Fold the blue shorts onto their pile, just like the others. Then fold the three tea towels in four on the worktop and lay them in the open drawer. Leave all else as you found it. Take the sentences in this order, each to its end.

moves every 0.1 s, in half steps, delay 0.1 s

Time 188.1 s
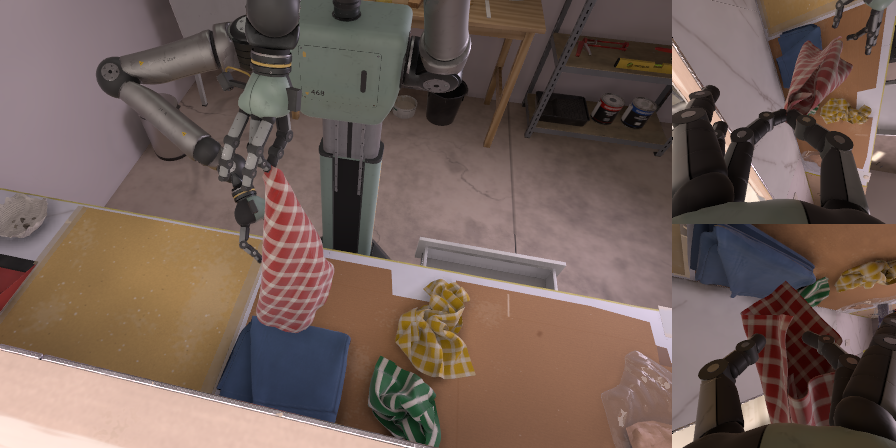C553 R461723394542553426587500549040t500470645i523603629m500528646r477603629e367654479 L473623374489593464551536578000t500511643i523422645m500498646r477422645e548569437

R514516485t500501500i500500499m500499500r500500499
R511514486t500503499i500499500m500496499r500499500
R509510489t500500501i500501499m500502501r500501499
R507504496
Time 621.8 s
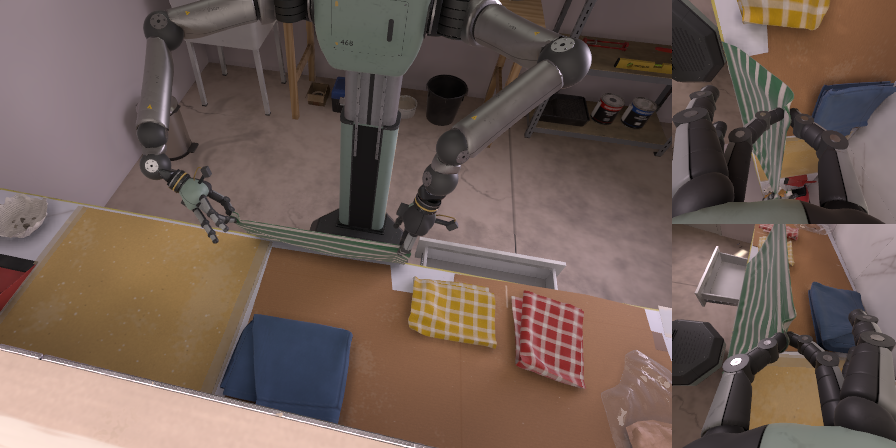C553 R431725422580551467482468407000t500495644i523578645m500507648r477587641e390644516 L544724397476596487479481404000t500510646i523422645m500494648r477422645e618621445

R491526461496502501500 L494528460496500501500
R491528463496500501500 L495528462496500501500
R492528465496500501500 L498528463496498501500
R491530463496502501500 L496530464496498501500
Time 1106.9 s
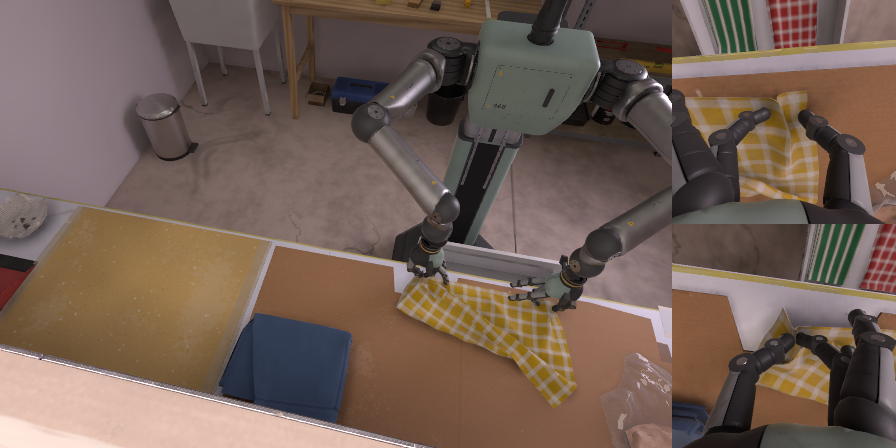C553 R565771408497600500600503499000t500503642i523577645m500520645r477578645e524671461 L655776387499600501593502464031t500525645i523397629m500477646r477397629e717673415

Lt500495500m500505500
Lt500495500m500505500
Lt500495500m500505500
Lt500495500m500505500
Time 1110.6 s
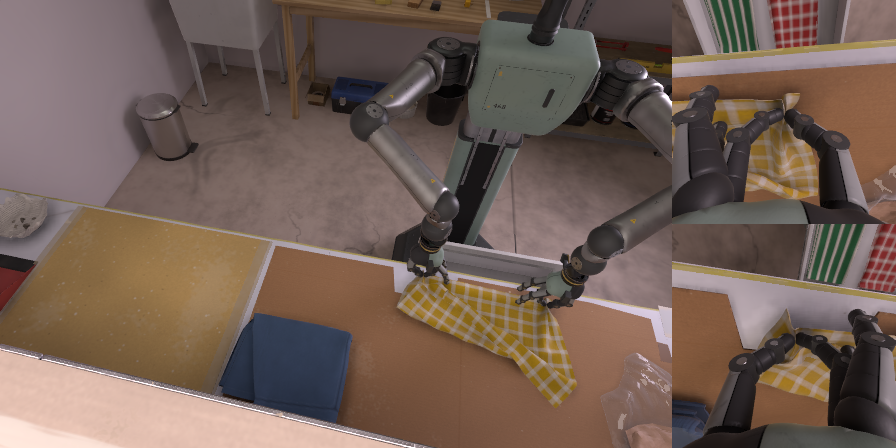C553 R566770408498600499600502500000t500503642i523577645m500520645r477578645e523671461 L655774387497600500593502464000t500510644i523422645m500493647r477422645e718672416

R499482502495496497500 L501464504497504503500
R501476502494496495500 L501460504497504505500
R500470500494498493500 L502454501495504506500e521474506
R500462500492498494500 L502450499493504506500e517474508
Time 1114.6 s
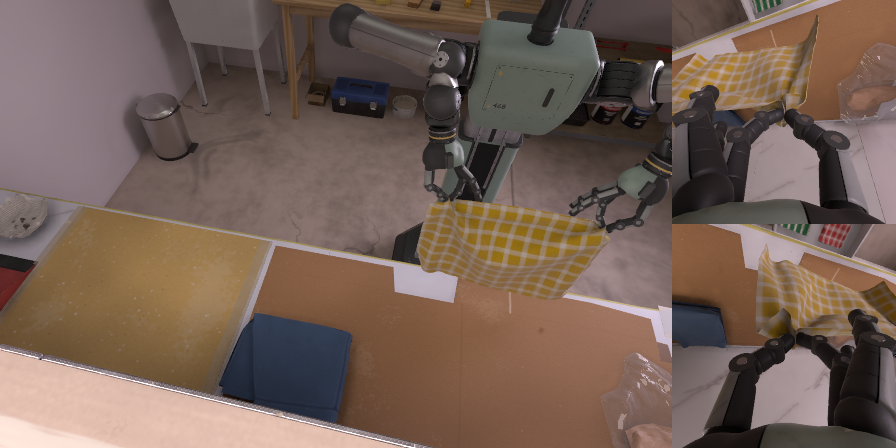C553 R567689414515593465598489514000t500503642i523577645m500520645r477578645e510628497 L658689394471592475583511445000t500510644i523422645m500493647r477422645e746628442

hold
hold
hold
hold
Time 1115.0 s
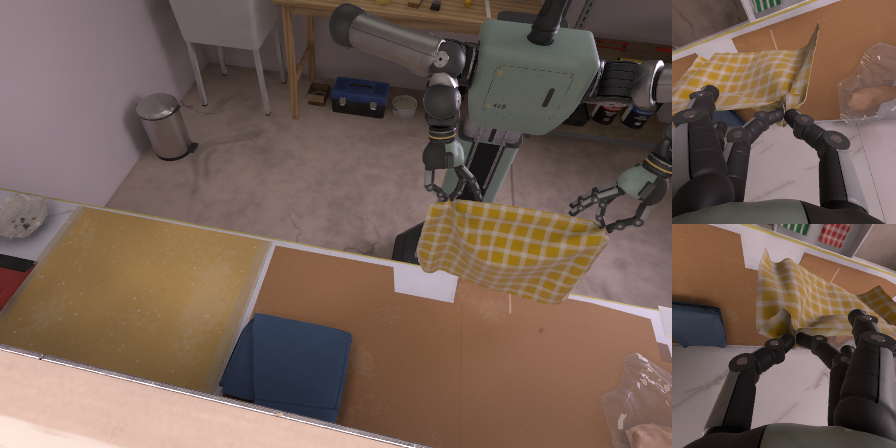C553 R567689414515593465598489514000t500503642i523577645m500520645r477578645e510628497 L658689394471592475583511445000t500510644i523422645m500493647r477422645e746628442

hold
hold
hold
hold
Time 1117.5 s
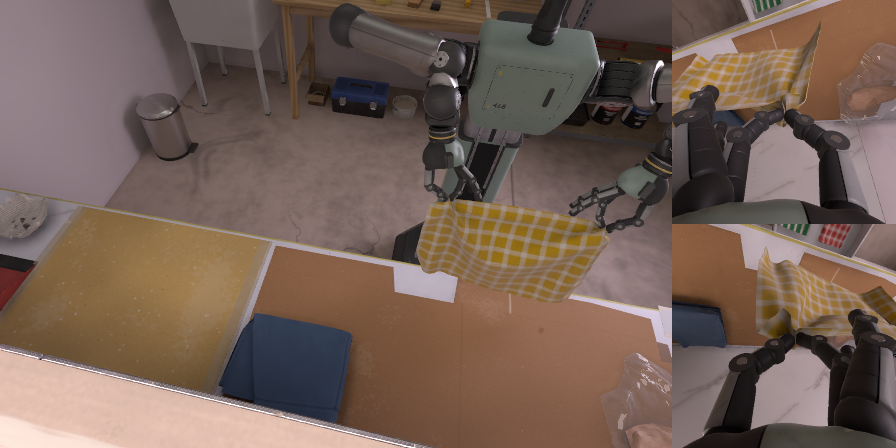C553 R567689414515593465598489514000t500503642i523577645m500520645r477578645e510628497 L658689394471592475583511445000t500510644i523422645m500493647r477422645e746628442

R505498517499498498500 L505498517501500502500
R507498525501498498500 L510498526502500501500
R508498533504500499500 L511498532504500499500
R509498539504500499500 L511498538504502499500e509492516
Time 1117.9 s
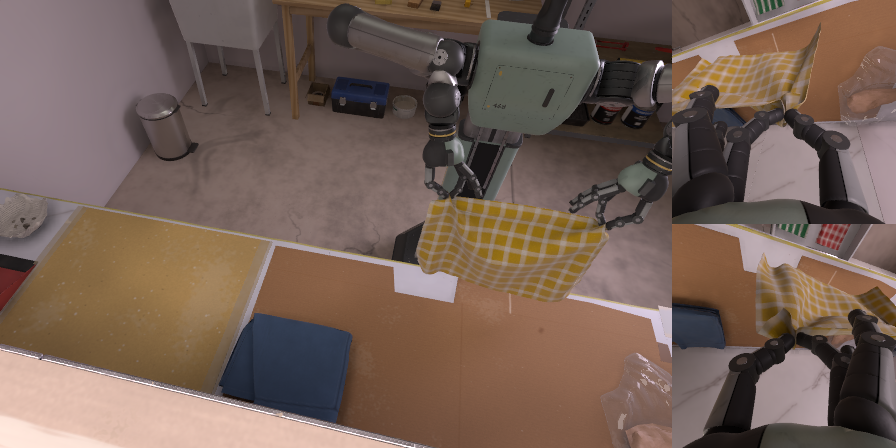C553 R568689418516593466598488515000t500503642i523577645m500520645r477578645e508629500 L659689398471593476583512445000t500510644i523422645m500493647r477422645e749629444

R511500545506498498500e496496516 L512500542506502498500e513486523
R512502549506498500500e497494518 L516500547506502498500e514492521
R512502549506498500500e497492520 L515502550506502498500
R512508549508498498500e498492521 L515508550508502498500
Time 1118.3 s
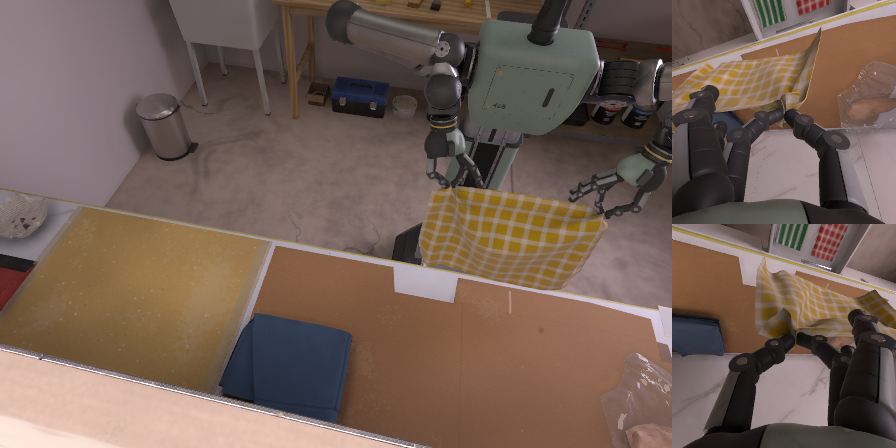C553 R571690428517594470598487515000t500503642i523577645m500520645r477578645e507628504 L662690407472594480582513444000t500510644i523422645m500493647r477422645e753627449

R510514549510498497500e495496520 L514514546510502497500
R510526547510498497500 L511526545510502499500
R508534541508498498500 L510536543508502500500
R506540534508498498500 L510540533508502498500
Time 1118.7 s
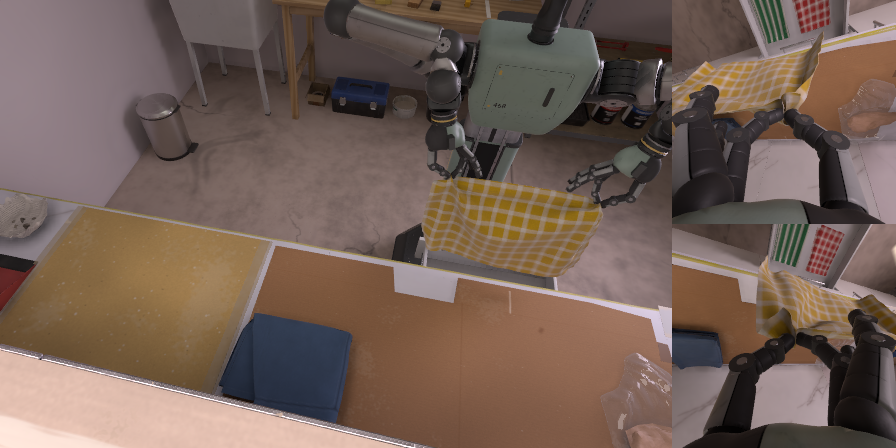C553 R573693437519595475598485515000t500503642i523577645m500520645r477578645e506628507 L664693416472595486581515444000t500510644i523422645m500493647r477422645e755629450

R505540524510498497500 L507540523510502497500
R503544516508498498500 L505546515510502497500m500536476
R501550512508498498500 L503548512508502498500
R503552510508498498500 L503552510506502498500
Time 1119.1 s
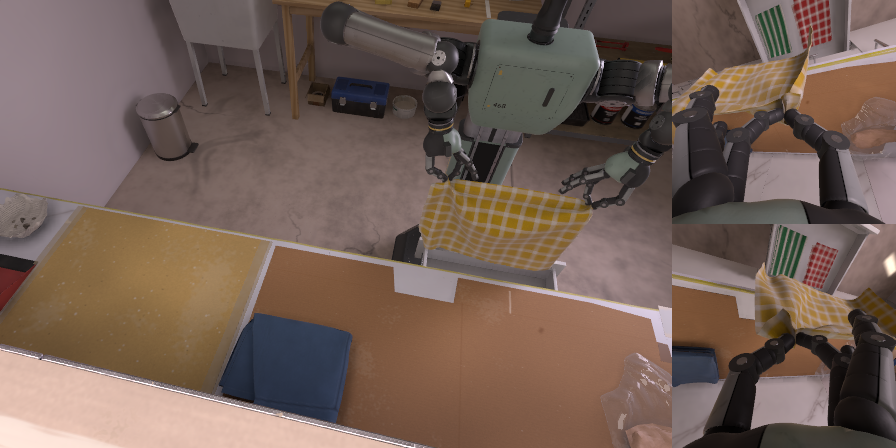C553 R574703442521596481597482516000t500503642i523577645m500520645r477578645e504632507 L666703421474596492581518444000t500510644i523422645m500493647r477422645e756633449

R503552510506498500500 L504554507506502498500e496516487
R502552506506498500500 L504552505506502498500
R501550504506498498500 L501550504506502498500
R498550499 L499550498
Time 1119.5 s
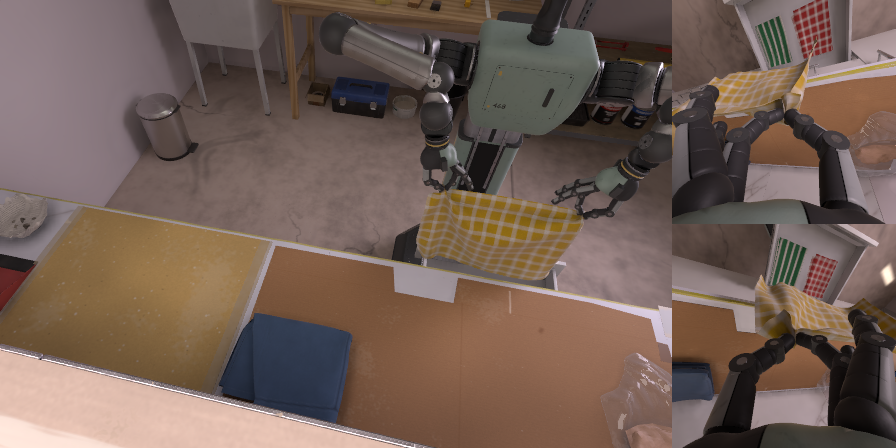C553 R574716443522597488597480516000t500503642i523577645m500520645r477578645e503638501 L667716422475597498580519444000t500510644i523422645m500493647r477422645e755638444

R496550495502500499500 L498548494502500499500
R498546492502500499500 L498544492502500499500
R497542490502498499500 L499542488502500499500
R497534488502500499500 L499536488502500501500
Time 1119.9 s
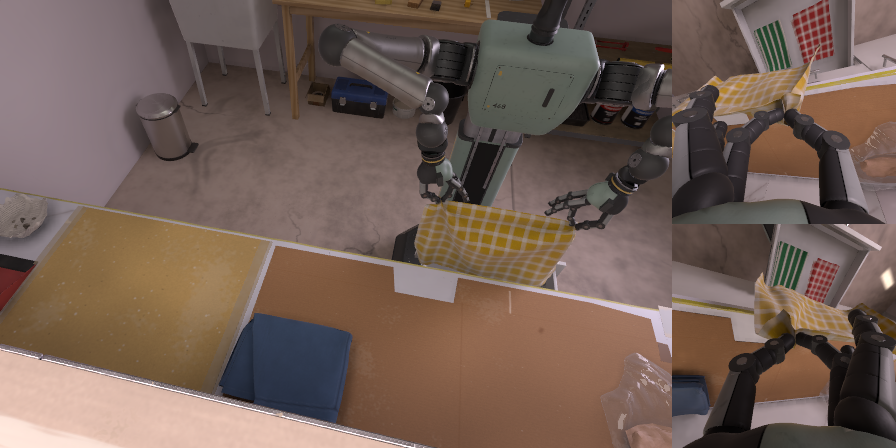C553 R574726442522597490596480516000t500503642i523577645m500520645r477578645e503642498 L666726421476597500580520444000t500510644i523422645m500493647r477422645e754641441

R497528488 L499528490
R498522492500500500500 L500520494
R499514496 L499514496
L499506498499500498500
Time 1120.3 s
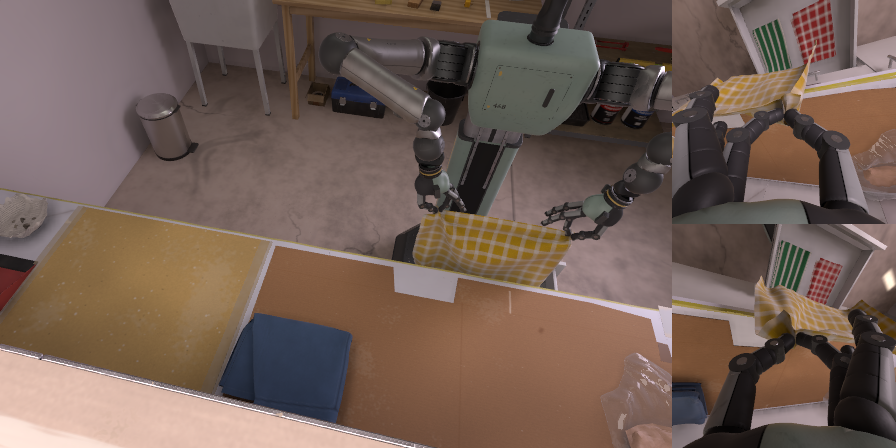C553 R573733439523597491596479516000t500503642i523577645m500520645r477578645e504645494 L666733418475597502580521444000t500510644i523422645m500493647r477422645e752645438

R501500502500500500500
L501498502
hold
hold
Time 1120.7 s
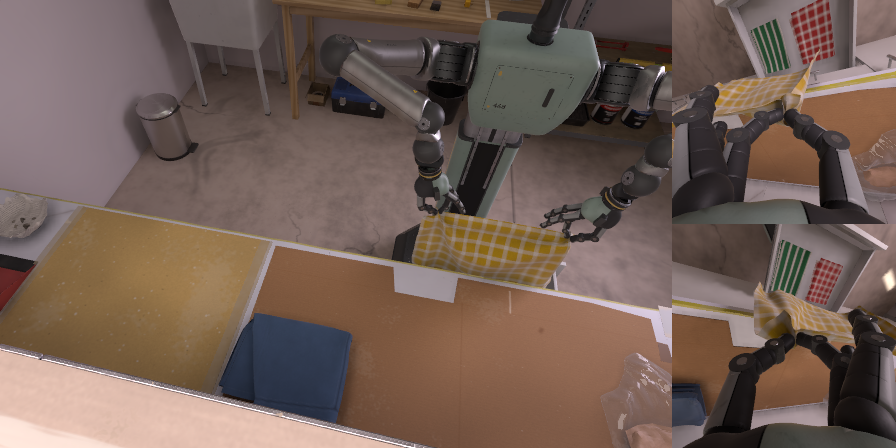C553 R573734439523597491596479517000t500503642i523577645m500520645r477578645e504645494 L665734418476597502580521444000t500510644i523422645m500493647r477422645e752645438

hold
R499498502
R498498501
hold
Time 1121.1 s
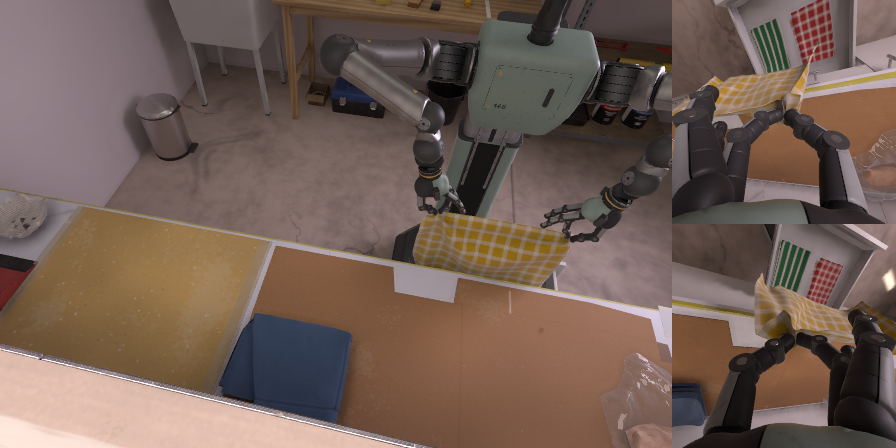C553 R573734439523597491596479517000t500503642i523577645m500520645r477578645e504645494 L665734418476597502580521444000t500510644i523422645m500493647r477422645e752645438

hold
hold
hold
hold
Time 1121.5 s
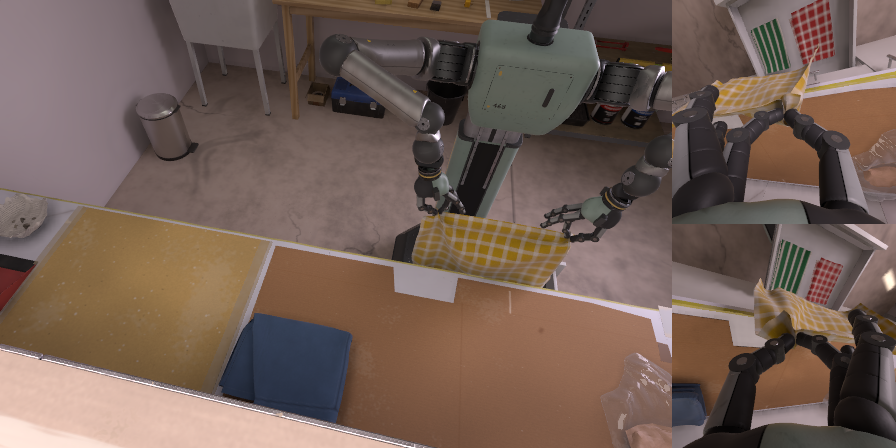C553 R573734438523597491596479517000t500503642i523577645m500520645r477578645e504645494 L665734418476597502580521444000t500510644i523422645m500493647r477422645e752645438

hold
hold
hold
hold
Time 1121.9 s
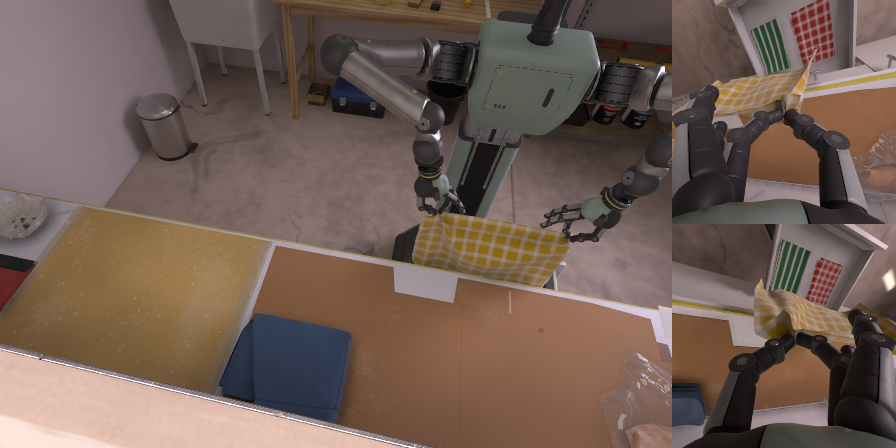C553 R573734438523597491596479517000t500503642i523577645m500520645r477578645e504645494 L665734418476597502580521444000t500510644i523422645m500493647r477422645e752645438

hold
hold
hold
hold
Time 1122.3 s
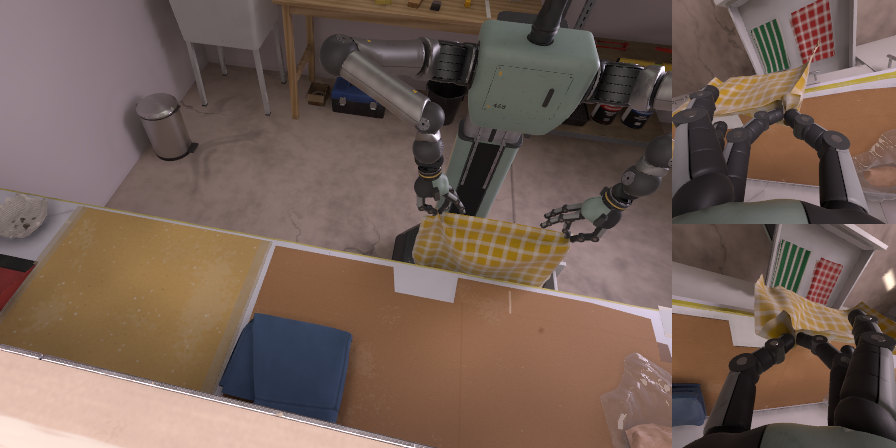C553 R573734438523597491596479517000t500503642i523577645m500520645r477578645e504645494 L665734418476597502580521444000t500510644i523422645m500493647r477422645e752645438

hold
hold
hold
hold
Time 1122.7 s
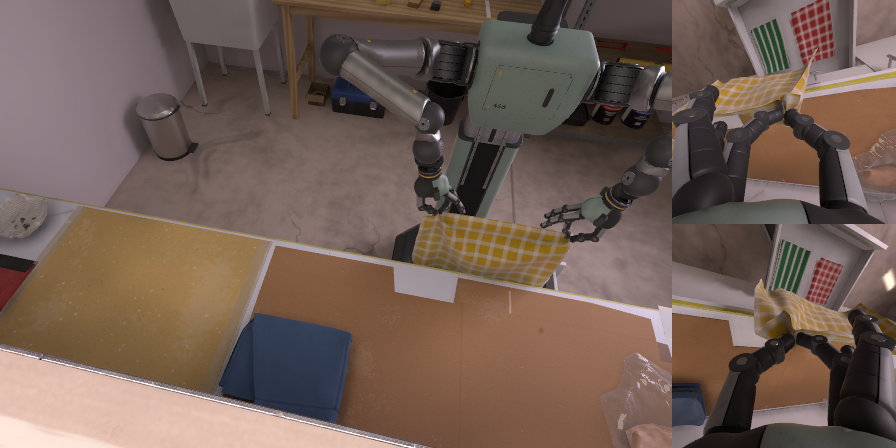C553 R573734438523597491596479517000t500503642i523577645m500520645r477578645e504645494 L665734418476597502580521444000t500510644i523422645m500493647r477422645e752645438

hold
hold
hold
hold
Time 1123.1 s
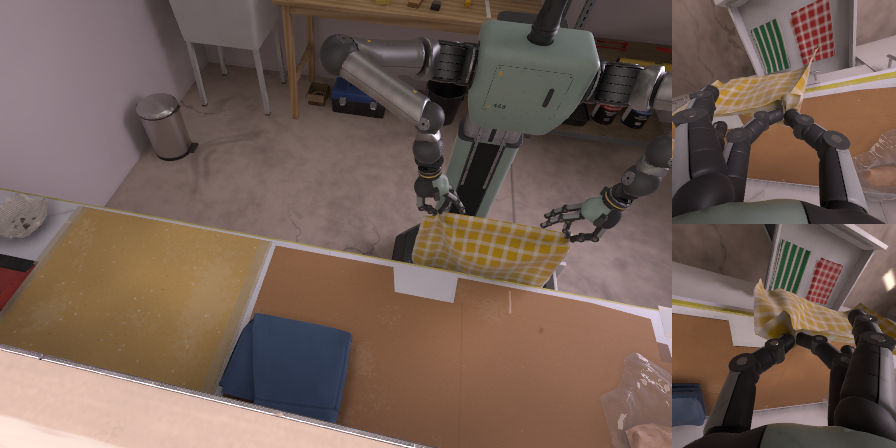C553 R573734438523597491596479517000t500503642i523577645m500520645r477578645e504645494 L665734418476597502580521444000t500510644i523422645m500493647r477422645e752645438

hold
hold
hold
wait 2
R499500502501502502500 L501498502499500498500
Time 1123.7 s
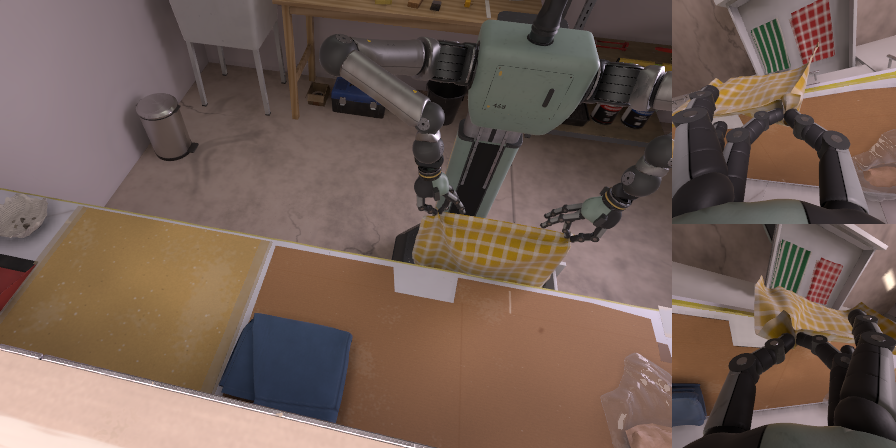C553 R573734438523597491596479517000t500503642i523577645m500520645r477578645e504645494 L665734418476597502580521444000t500510644i523422645m500493647r477422645e752645438

R499500502501502504500 L501500502498498494500
R501500502502502506500 L498500501498498492500
R500498500502504508500e515482479 L498500501499496490500
R499500498502504508500 L499500498499496488500
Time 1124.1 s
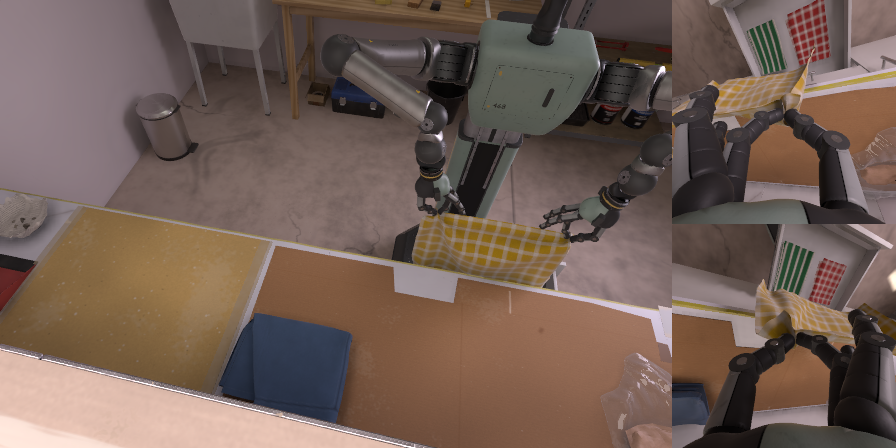C553 R573734438519598492597482515000t500503642i523577645m500520645r477578645e505644492 L665734418480598501582517445000t500510644i523422645m500493647r477422645e749644436

R498500494503504510500 L499500496497496488500
R498502494503504510500 L498502494496494487500
R500502492503506510500 L498502492497494484500
R500502492503506512500 L497502490497494484500
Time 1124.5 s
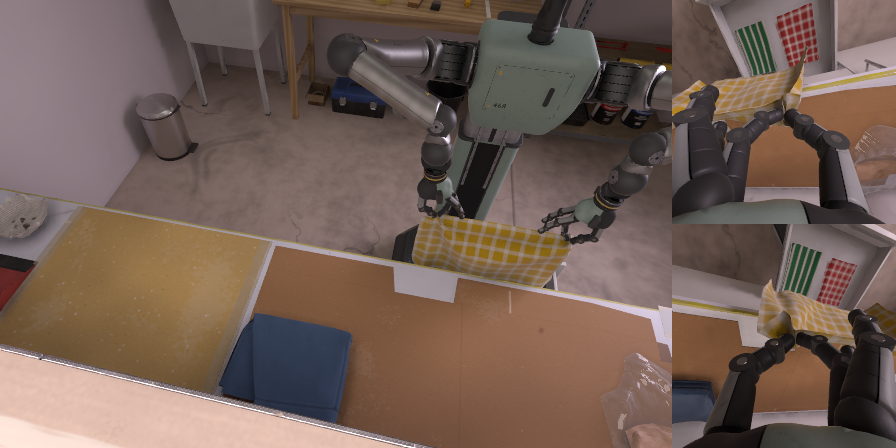C553 R572735437513599494599488511000t500503642i523577645m500520645r477578645e508641487 L665735416490599498585508448000t500509644i523422645m500493647r477422645e742640432

R497502490501506512500 L497502490495494485500
R499504488501506512500 L497504490495494485500
R499504488503506512500 L497504488497494484500
R497504488503506512500 L498504486497494484500
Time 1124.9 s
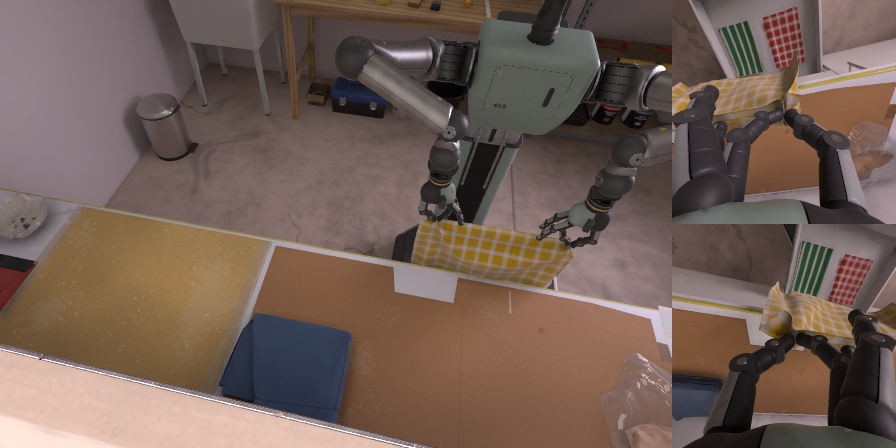C553 R572736434504600495600497506000t500504642i523577645m500520645r477578645e514639480 L664736413502600496588496452000t500509644i523422645m500493647r477422645e732637427

R496506487501504512500 L496506487495496485500e444482485
R495506485501504512500 L495506485494496485500e440478488
R495506483500504513500 L497506482492494486500e441480490
R494508481500504513500 L496506478492494486500e439486491
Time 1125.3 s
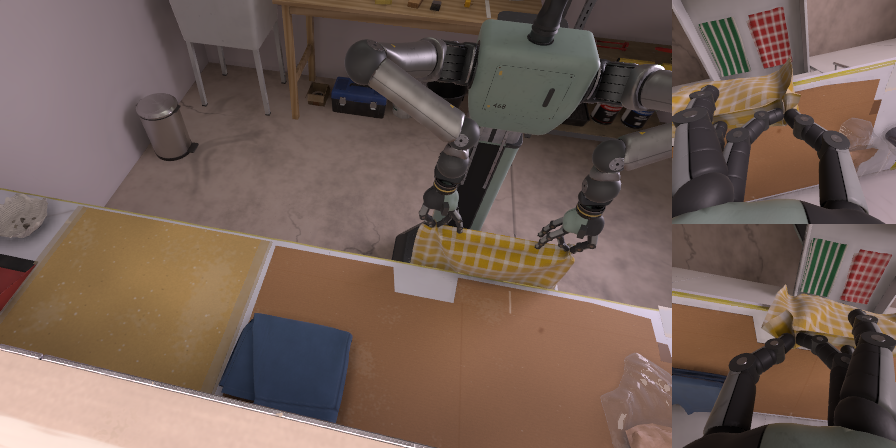C553 R571737430495600497600505503000t500504642i523577645m500520645r477578645e520637474 L663737409513599493588485456000t500509644i523422645m500493647r477422645e720633424

R493508477500504515500 L495508474494494485500e438494489
R492508473500504515500 L494508473494494485500
R492510471500502513500 L496510472492496486500
R492510471499502511500 L495510470492496488500e443498496
